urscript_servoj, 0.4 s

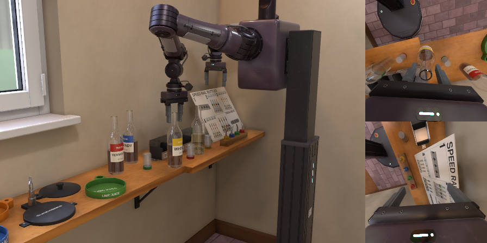R joints 136 55 -134 109 -78 21 56, 456 -309 313, 0 0 -100, 99 -17 0, 110. L joints 119 57 -130 130 -69 2 140, 358 233 207, 0 0 -100, 31 95 0, 48. Torso joints 799. Base. Camera -502 1476 496, 54 -82 -19, -84 -55 0
servoj([2.3704, 0.9665, -2.3442, 1.8997, -1.3552, 0.3704, 0.9777]) # right
rq_move(0) # right
servoj([2.0761, 1.0025, -2.2633, 2.2771, -1.2074, 0.0336, 2.4449]) # left
rq_move(144) # left
set_torso([0.799])
set_base([0.000, 0.000, 0.0000])

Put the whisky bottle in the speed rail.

servoj([2.3691, 0.9664, -2.3445, 1.8998, -1.3542, 0.3696, 0.9782]) # right
servoj([2.0350, 1.0101, -2.2408, 2.2691, -1.2132, 0.0101, 2.4371]) # left
rq_move(236) # left
set_base([0.000, 0.000, -0.0001])
